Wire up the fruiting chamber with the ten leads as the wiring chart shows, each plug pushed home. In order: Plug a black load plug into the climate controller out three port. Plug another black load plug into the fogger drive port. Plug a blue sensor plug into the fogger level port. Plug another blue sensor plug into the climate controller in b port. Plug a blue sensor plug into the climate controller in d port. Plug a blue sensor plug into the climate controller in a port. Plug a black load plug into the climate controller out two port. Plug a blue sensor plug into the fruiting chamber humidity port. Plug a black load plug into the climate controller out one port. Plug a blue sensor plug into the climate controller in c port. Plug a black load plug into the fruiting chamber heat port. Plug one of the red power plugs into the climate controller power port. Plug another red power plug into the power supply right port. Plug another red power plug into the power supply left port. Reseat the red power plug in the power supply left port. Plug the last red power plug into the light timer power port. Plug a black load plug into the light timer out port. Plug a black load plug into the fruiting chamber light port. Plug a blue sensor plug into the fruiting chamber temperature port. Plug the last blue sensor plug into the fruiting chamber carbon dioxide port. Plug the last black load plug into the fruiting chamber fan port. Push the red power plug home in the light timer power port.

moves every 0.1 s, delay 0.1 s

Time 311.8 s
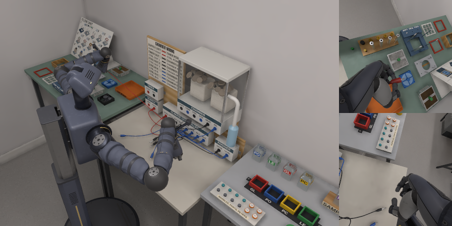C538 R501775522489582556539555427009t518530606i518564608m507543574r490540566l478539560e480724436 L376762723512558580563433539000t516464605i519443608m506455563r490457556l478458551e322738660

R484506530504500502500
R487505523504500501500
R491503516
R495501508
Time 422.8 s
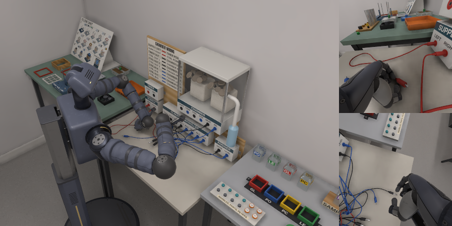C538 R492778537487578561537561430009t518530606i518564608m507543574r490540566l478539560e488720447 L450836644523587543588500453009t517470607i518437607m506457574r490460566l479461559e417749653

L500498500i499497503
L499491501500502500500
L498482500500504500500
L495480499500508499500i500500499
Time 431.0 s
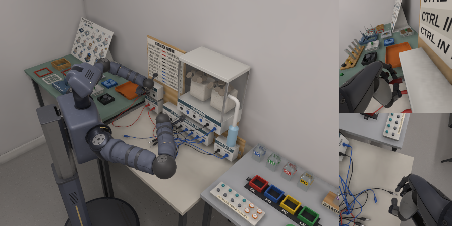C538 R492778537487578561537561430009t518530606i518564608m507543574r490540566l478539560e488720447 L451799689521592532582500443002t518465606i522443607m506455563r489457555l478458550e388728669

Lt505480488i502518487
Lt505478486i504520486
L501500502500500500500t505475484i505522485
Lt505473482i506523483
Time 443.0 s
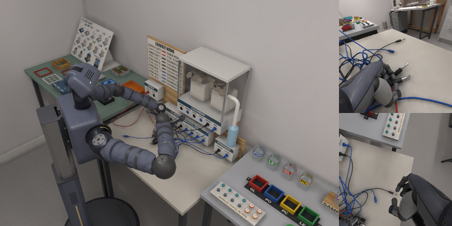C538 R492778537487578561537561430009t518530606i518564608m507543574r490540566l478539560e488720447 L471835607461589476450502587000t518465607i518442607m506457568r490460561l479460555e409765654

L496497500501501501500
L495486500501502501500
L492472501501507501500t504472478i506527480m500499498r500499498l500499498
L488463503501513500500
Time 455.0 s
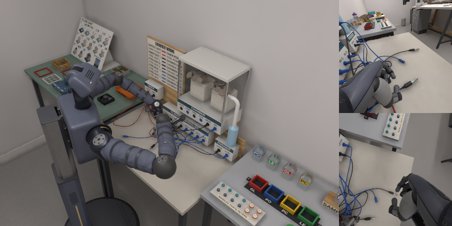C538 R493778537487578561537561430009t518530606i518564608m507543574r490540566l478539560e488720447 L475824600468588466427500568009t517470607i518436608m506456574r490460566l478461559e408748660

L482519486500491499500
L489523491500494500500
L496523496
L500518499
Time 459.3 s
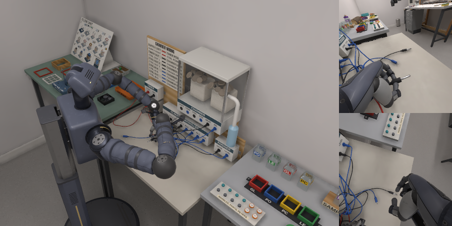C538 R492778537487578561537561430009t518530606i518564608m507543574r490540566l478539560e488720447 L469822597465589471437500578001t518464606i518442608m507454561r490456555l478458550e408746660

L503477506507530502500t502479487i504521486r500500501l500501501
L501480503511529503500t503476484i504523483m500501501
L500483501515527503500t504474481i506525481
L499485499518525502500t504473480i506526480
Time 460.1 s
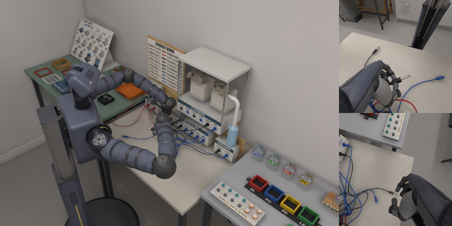C538 R492778537487578561537561430009t518530606i518564608m507543574r490540566l478539560e488720447 L470807602461584538514464592000t518464606i518443608m507455562r490456556l478458551e431730641

L504487504511528495500t503480488i505520487m500499498r499499498l500499499
L506487506506530496500t502485491i503516490
L508487508502530498500t502487493i503514493m500499499
L510488509499530501500m500500501r500501500
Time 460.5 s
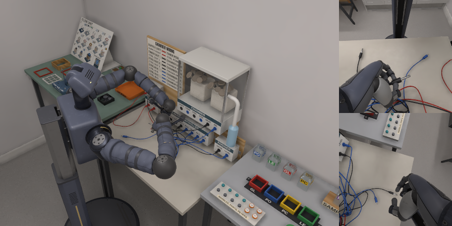C538 R492778537487578561537561430009t518530606i518564608m507543574r490540566l478539560e488720447 L472801604485578561542449575001t518464606i518443608m507455561r490456555l478458550e435722634

L512489509496530504500
L513490509494529507500
L513491510494529510500
L514492510495528512500
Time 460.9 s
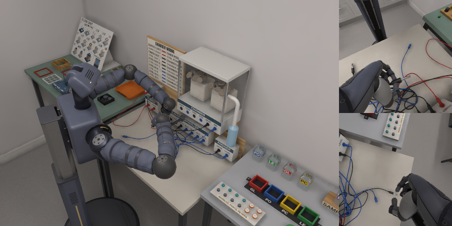C538 R492778537487578561537561430009t518530606i518564608m507543574r490540566l478539560e488720447 L478796608512581558576455547002t518465606i518442609m507454562r490457555l478457550e435720633

L515493510496527513500t502485491i503515490m500501501r500500501l501501501
L515493509497527514500t502482489i504518488
L514494509498528515500t503480487i505520486
L514494510500528514500t503477485i504522484
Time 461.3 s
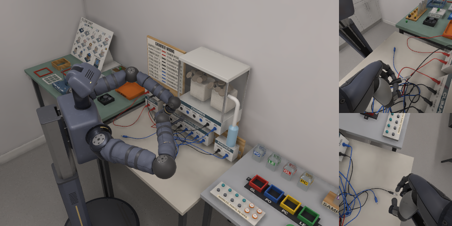C538 R492778537487578561537561430009t518530606i518564608m507543574r490540566l478539560e488720447 L485793612518587546596474513001t518465606i519443608m507455562r490457555l478458551e438722628

L515494510501528513500t504475482i506524481e506507488
L515495510502529511500t504473480i506525479e505515495
L514497510502529509500e502511500
L513498510502528506500e499498502
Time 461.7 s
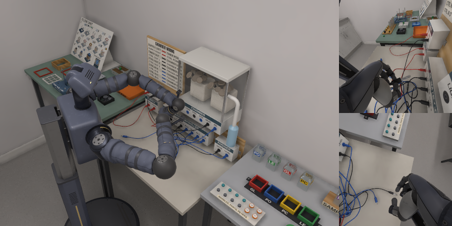C538 R492778537487578561537561430009t518530606i518564608m507543574r490540566l478539560e488720447 L491790616518590539595494471000t518464606i518443608m507455563r490457556l478458551e441725623

L513499509502527503500e497484501
L513500508501523501500e495482503
L512500509500518500500
L512500510500511500500t504475482i506525481
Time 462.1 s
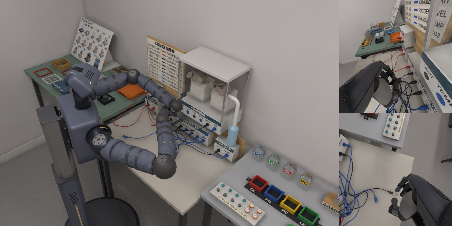C538 R492778537487578561537561430009t518530606i518564608m507543574r490540566l478539560e488720447 L498790620526591532577500436000t518464606i519443608m507455563r490457556l478458551e440722623

L510500510500506500500t503478485i505522484m500499499r500499499l500499499
L506500506t503482489i504518488m500499498r500499498
Lt502486492i503514491
Lt502487493i503514492
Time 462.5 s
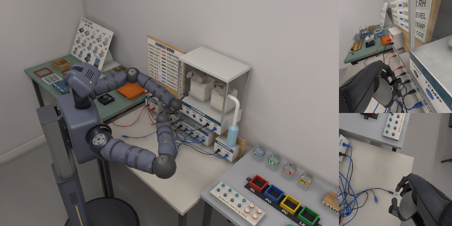C538 R493778537487578561537561430009t518530606i518564608m507543574r490540566l478539560e488720447 L502790624530591529569500428001t518464606i518443608m507454562r490456555l478458550e440721625

Lm500500501r500500501
hold
hold
hold
L502500502498499501500
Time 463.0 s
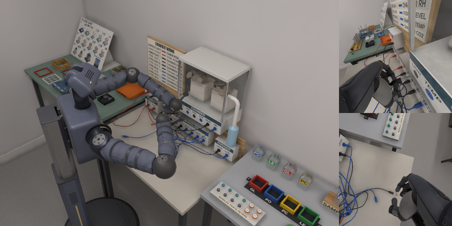C538 R492778537487578561537561430009t518530606i518564608m507543574r490540566l478539560e488720447 L502790624530591529569500428002t518465606i518443608m507454562r490456555l478457550e440721625

L504501505497498502500
L506502506497498503500
L505501506497498503500
L503500504
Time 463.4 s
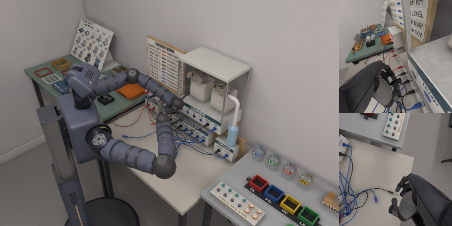C538 R492778537487578561537561430009t518530606i518564608m507543574r490540566l478539560e488720447 L503791625527593527571500429002t518465606i518443608m507454562r490456555l478457550e440722624

Lt502486492i503513492m500501501r500501500l501501501
L500500500500500500500
hold
hold
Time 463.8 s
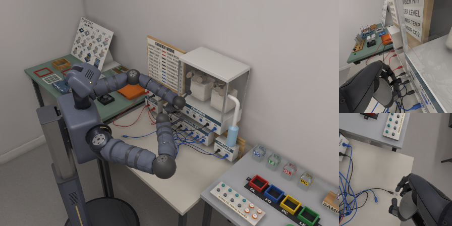C538 R492778537487578561537561430009t518530606i518564608m507543574r490540566l478539560e488720447 L504791626525593525572500430001t518465606i518443608m507455563r490457556l478458551e441723623

hold
L501500500500501500500
L501499501
L501499501
L502499502
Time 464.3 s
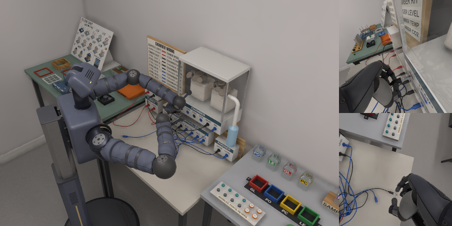C538 R492778537487578561537561430009t518530606i518564608m507543574r490540566l478539560e488720447 L505791626525593525571500430001t518465606i518443608m507455563r490457556l478458551e441723623

L503500503
L504500504
L504500504501500500500e500506500
hold
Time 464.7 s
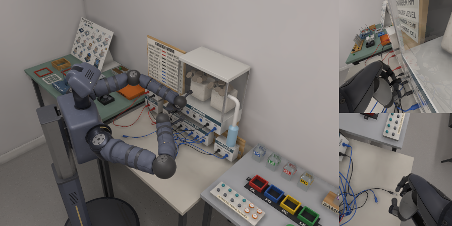C538 R492778537487578561537561430009t518530606i518564608m507543574r490540566l478539560e488720447 L506791628525593525571500430001t518465606i518443608m507455563r490457556l478458551e441724623

hold
hold
hold
L503499503501500498500
L505499505503500497500e500505501
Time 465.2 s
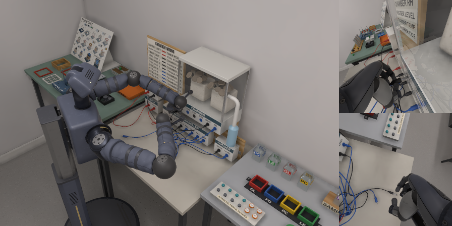C538 R492778537487578561537561430009t518530606i518564608m507543574r490540566l478539560e488720447 L506791628525593526571500430001t518465606i518443608m507455563r490457556l478458551e441725623

L505499506503501497500e501504501
L506500508503501496500t503483491i504516490
L507500510504500496500t503481488i504519487
L507501509504500496500t504478486i505521485
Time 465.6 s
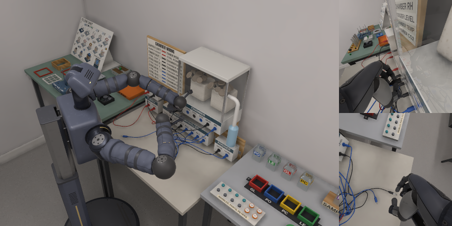C538 R492778537487578561537561430009t518530606i518564608m507543574r490540566l478539560e488720447 L508790630529591529570500429001t518465606i518443608m507455563r490457556l478458551e441726623

L508500510t505476484i506523483
L509500512501501499500t505474482i506525480e500506501
L511500514t505473481i506526479e501508500
L511500514e501508500
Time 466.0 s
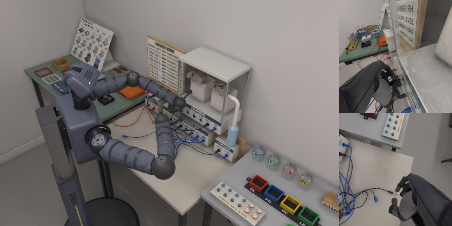C538 R492778537487578561538561430009t518530606i518564608m507543574r490540566l478539560e488720447 L509790631533589532570500428001t515464605i518443608m507455563r490457556l478458551e441727623

L509500513
hold
L504500508
hold
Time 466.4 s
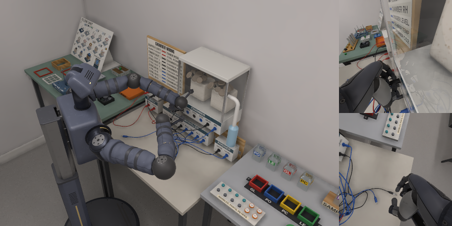C538 R492778537487578561537561430009t518530606i518564608m507543574r490540566l478539560e488720447 L511790633533589532570500428000t514464605i518442608m507455563r490457556l478458551e441729623

Lt505479487i505521485
L502500504t502492496i502508496
L500500500t500501500i500499500
L499500499t500502500i500498500
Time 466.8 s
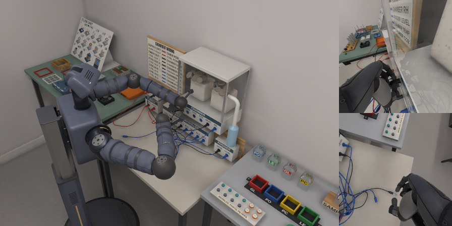C538 R492778537487578561537561430009t518530606i518564608m507543574r490540566l478539560e488720447 L511790633533588533570500429001t514465606i519442609m507455563r490457556l478458551e441729623

L499499499499500501500t500503500i499497500
L497494497t500504500i500497500
L493487494t501505501i499495499m500501505r500502504l500501504
L484483490499495500500t502502500i499497499m500502507r500501504l500501503
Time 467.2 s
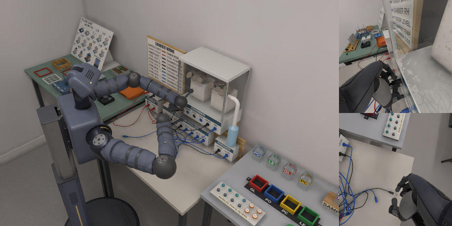C538 R493778537487578561537561430009t518530606i518564608m507543574r490540566l478539560e489720447 L510789632532589532570500429007t514469606i518438609m507455563r490457556l478458551e441728624

L474483487498488500500m500502508r500502507l501502506e495484506
L463492482497480499500t502499500m500500506l500500503e495481504
L455501480496474499500m500499504r500500504l500500503e495480503
L452507482496470498500r500500502l500500502e493485507
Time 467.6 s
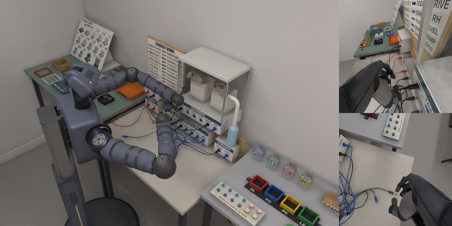C538 R492778537487578561537561430009t518530606i518564608m507543574r490540566l478539560e488720447 L497784625527590535584497445009t517470606i518436608m507457572r490460563l478460556e439721626

L453510486496468498500r500500502
L456514490497467498500m499500501
L460516493499467497500r500500502l500500501
L463518496500467497500m500500501
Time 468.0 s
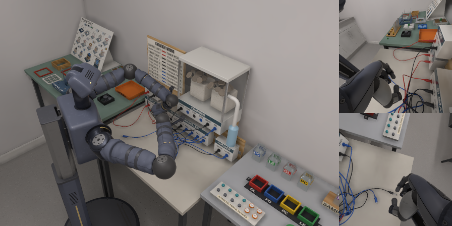C538 R492778537487578561537561430009t518530606i518564608m507543574r490540566l478539560e488720447 L477788620513590541599491489009t517470606i518436608m506456574r490459565l478460558e435719632

L465519498501467497500
L466520499501468497500
L467521500502468497500l501501501
L467522501502468498500
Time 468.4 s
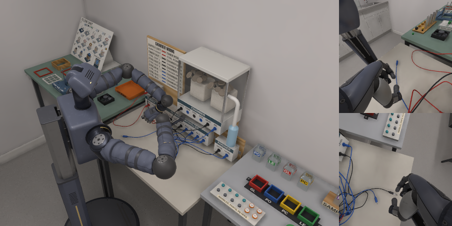C538 R492778537487578561537561430009t518530606i518564608m507543574r490540566l478539560e488720447 L464795619498589545594486530009t517470606i518436608m506457574r490459566l478460559e429723642

L467523501502468500500e479510523
L468524500500468502500e476515524
L469526498499468503500e474521524
L469528498497469504500
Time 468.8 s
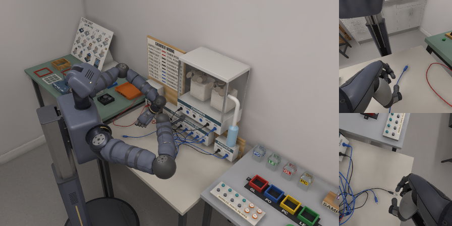C538 R492778537487578561537561430009t518530606i518564608m507543574r490540566l478539560e488720447 L447807619475588540565485575009t517470606i518436608m507456574r490459566l479461560e420729652

L471529498495470505500
L474528498494474505500
L478525497494478504500
L484519497494484502500
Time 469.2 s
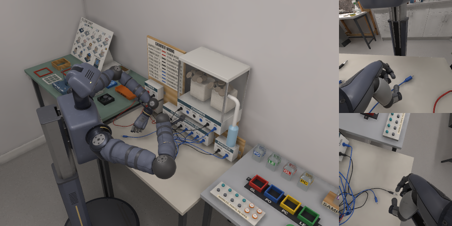C538 R492778537487578561537561430009t518530606i518564608m507543574r490540566l478539560e488720447 L434819617455587519529494595009t517470606i518436608m507456574r490459566l479461560e407738661

L489513498495489501500
L495507499
L499502500499498500500
hold
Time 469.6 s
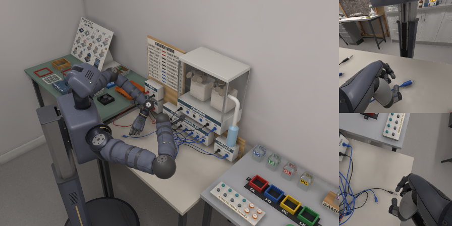C538 R492778537487578561537561430009t518530606i518564608m507543574r490540566l478539560e488720447 L430824616452587507516500599009t517470606i518436608m507456574r490459566l479461560e400743665

hold
L492505501
L485511502
L481516502500499500500
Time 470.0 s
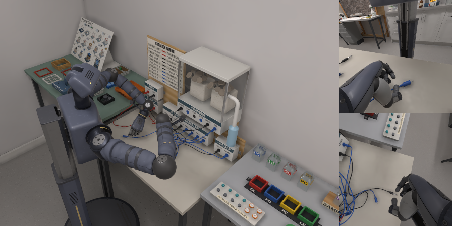C538 R493778537487578561537561430009t518530606i518564608m507543574r490540566l478539560e488720447 L428826616452587507515500599009t517470606i518436608m507456574r490459566l479461560e399744665

L482518502
L486518502501499500500
L493516501
L497513500
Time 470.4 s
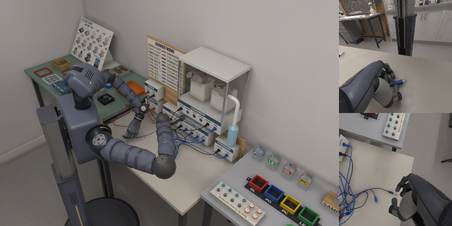C538 R492778537487578561537561430009t518530606i518564608m507543574r490540566l478539560e488720447 L421833617452587507514500599009t517470606i518436608m507456574r490459566l479461560e395747666

L499510500
L500505500
hold
Lt500496500i500504500
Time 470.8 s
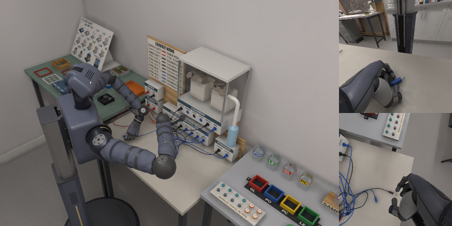C538 R492778537487578561537561430009t518530606i518564608m507543574r490540566l478539560e488720447 L421836616452587507514500599009t518470606i518436607m507456574r490459566l479461560e395749666

hold
Lt500496500i501504500
Li501504500
Lt500503500i500500501
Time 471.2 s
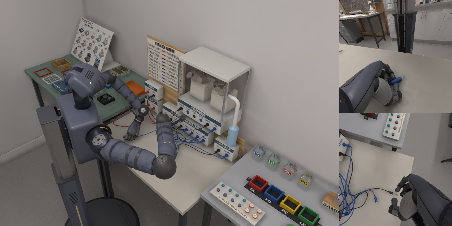C538 R492778537487578561537561430009t518530606i518564608m507543574r490540566l478539560e488720447 L421836616452587507514500599004t518466606i518439607m507456574r490459566l479461560e395749666

Lt500491495i501510495m500500498r500500498l500500499
Lt502480489i504519488m500500497r500500497l500500497
Lt504473482i506524482m500500497l501500497
Lt503477486i505521485m500500497r500500497
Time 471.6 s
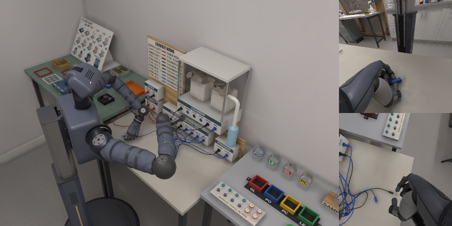C538 R492778537487578561537561430009t518530606i518564608m507543574r490540566l478539560e488720447 L421836616452587507514500599000t518465605i518442607m507456572r490459564l479461558e395749666

Lt504475484i506524483m500500497r500500497l501499497
Lm500500497
Lt504476483m500500497r500500497l500500498
Li506524482m500500497r500500497l500500498
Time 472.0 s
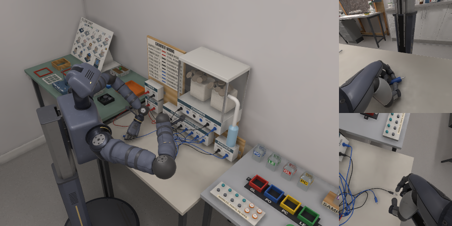C538 R492778537487578561537561430009t518530606i518564608m507543574r490540566l478539560e488720447 L421836616452587507514500599000t518463605i518442607m507456568r490459561l479460555e395749666

L499500500
L500492500m500500497r500499497l500499498
L502482499500502500500t503478485i505523483m500500497
L511472497500509499500t502482488i504520486r499499498l500499498
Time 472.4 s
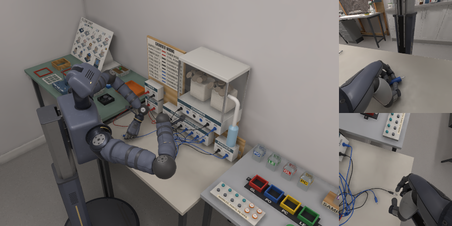C538 R492778537487578561537561430009t518530606i518564608m507543574r490540566l478539560e488720447 L421834617452587507514500599000t518463605i518441607m507456565r491459558l479460552e395748666

L521467494501517499500t502486491i504517489m500500497r499499497l500499498
L531467490502524499500t501489494i502513492m500499498
L536470489502529499500r500499499l500499499
L538472489502531498500m500499500r500498500e548483470
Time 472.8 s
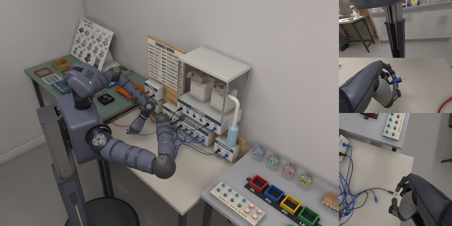C538 R492778537487578561537561430009t518530606i518564608m507543574r490540566l478539560e488720447 L431821614458588522541498591000t517464605i523442607m507456562r490458555l478459550e405742662

L538473489501531498500t503489494i496511494e546482466
L538474490501531498500
L538475491501531497500t505489493l500500501
L538477492501531497500
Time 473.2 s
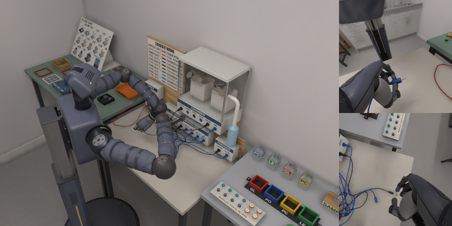C538 R492778537487578561537561430009t518530606i518564608m507543574r490540566l478539560e488721447 L449809610476589539578494562001t517465606i518442607m507455562r490456555l478458550e424735648

L538479492501531497500
L538480492500531497500t502487493i502512493m500500501
L539481494499531498500t501488494i502511493
L539482495499531498500
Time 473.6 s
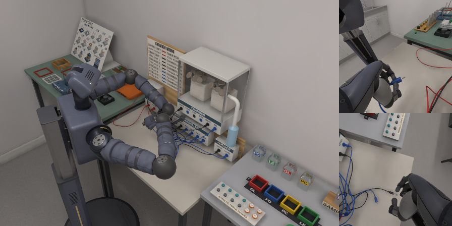C538 R492778537487578561537561430009t518530606i518564608m507543574r490540566l478539560e488721447 L467800607499589545597491520001t518465605i518442607m507455562r490456555l478458551e435729634

L539484496499531497500t502486493i503513492
L540486498499531497500t503483491i504516490
L541488501499531497500t503480488i504518487
L542491503498531498500t503478486i505520485e504506494
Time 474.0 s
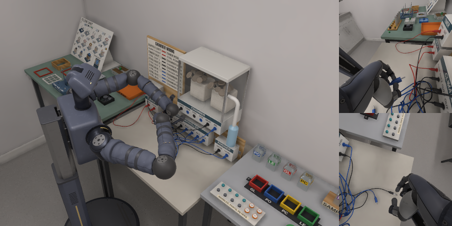C538 R492778537487578561537561430009t518530606i518564608m507543574r490540566l478539560e488721447 L485793606522590538596487475001t518464605i518442607m507455563r490456555l478458551e440724624

L542493506498531498500t504476484i506522483e502517502
L541496512498527498500t504475483i506523482e500516504
L539498516498522499500e500514502
L532500517499515499500e501512500
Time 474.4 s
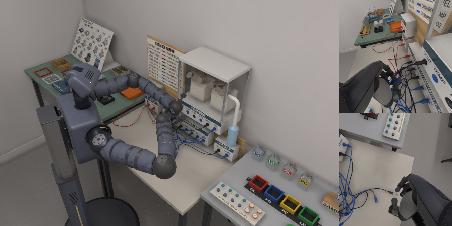C538 R492778537487578561537561430009t518530606i518564608m507543574r490540566l478539560e488720447 L504790609537590523577484438000t518464605i518442607m507455563r490456555l478458551e442728623

L525502517499509499500e501514500
L518502515
L512501512500502499500
L506500506t503477484i505522483
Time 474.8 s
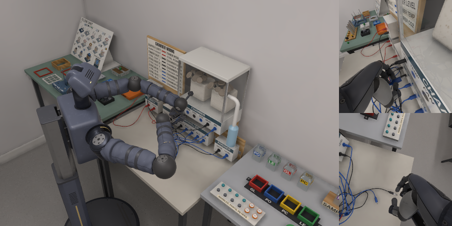C538 R493778537487578561537561430009t518530606i518564608m507543574r490540566l478539560e488720447 L514790615539590517569483429000t518464605i518442607m507455563r490456555l478458551e442733622

L501500502t503481488i505519487m500499499r500500499l500500499
Lt502485491i503516490m500499498r500499498l500499498
Lt501489494i502512493l500499499
Lt501490494i502511493r499500500
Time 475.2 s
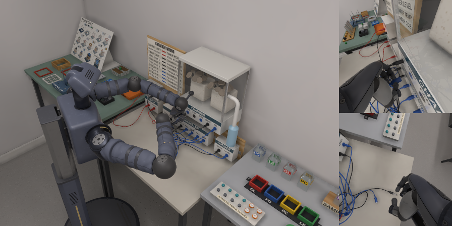C538 R492778537487578561537561430009t518530606i518564608m507543574r490540566l478539560e488720447 L515790616540590517568483429001t518464605i518442607m507454562r490456555l477458550e442733621

L500500501m500501501r500500501l501501501
L504502504499502500500
L507503507499504501500
L506503506499503501500
